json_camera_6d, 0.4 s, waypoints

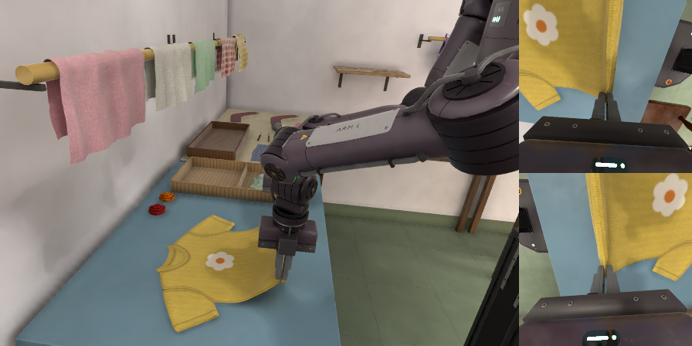R 57 113 910, -8 91 41, -100 -10 1, 4. L 47 207 693, -8 91 41, 100 10 -1, 3. Base. Camera 547, 6 -91 -40
{"right": {"position": [0.057, 0.113, 0.910], "rotation": [-0.051, 0.403, -0.914, -0.995, -0.098, 0.013], "gripper": 0.004}, "left": {"position": [0.047, 0.207, 0.693], "rotation": [0.051, -0.405, 0.913, 0.995, 0.098, -0.012], "gripper": 0.003}, "base": [0.000, 0.000, 0.000]}

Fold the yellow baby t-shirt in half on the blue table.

{"right": {"position": [0.049, 0.072, 0.896], "rotation": [-0.060, 0.404, -0.913, -0.989, -0.147, 0.000], "gripper": 0.005}, "left": {"position": [0.035, 0.166, 0.679], "rotation": [0.059, -0.398, 0.915, 0.989, 0.148, 0.000], "gripper": 0.000}, "base": [0.000, 0.000, 0.000]}
